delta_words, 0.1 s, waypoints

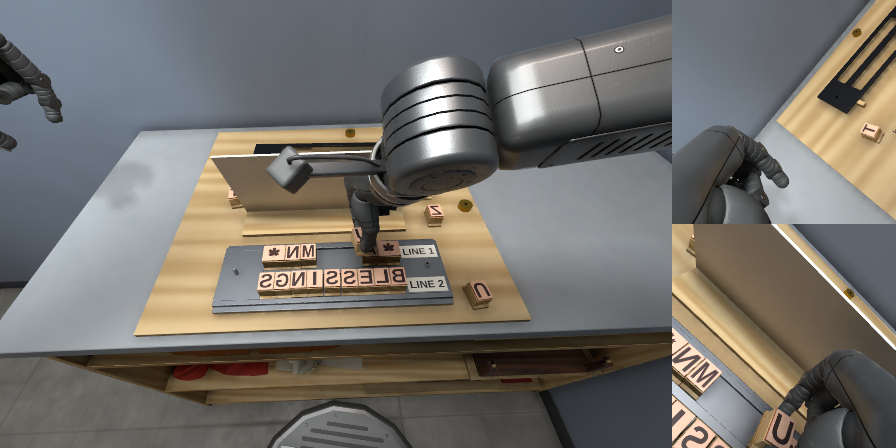R 32 314 236, 1 99 -15, -19 14 97, 14, tips 15 27 124, 15 67 125, 7 44 63, -10 43 56, -22 42 51. L -355 163 285, 0 100 0, -29 0 -96, 25, tips 15 -19 124, 15 -75 125, 6 -43 74, -9 -40 65, -21 -39 60. Base. Head 7 42. Camera 1270, -1 78 63, 100 2 0

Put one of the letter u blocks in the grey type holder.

R left 8 down 4 away 5 tipnear 1 cw 5 tipright 1 close 14t501510498i502490498m500500500r500499500l501499501 L down 1 ccw 1 open 1t500501500i500500500m500500500r500500499l500500500 B500499500 E499500
